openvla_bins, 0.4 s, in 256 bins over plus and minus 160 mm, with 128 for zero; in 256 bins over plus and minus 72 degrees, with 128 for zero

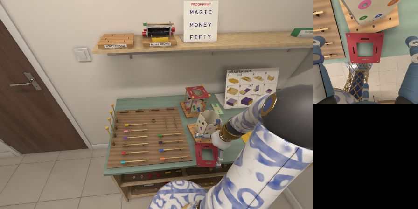R 301 225 720, -2 57 82, 84 46 -29, 142, tips 0 -99 135, 85 49 136, -85 49 136. Base. Head -2 43. Camera 1563, 0 -73 -68

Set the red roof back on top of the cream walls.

126 148 147 128 128 128 255 128 128 128 128 128 128 128 128 128 128 128 128 128 128
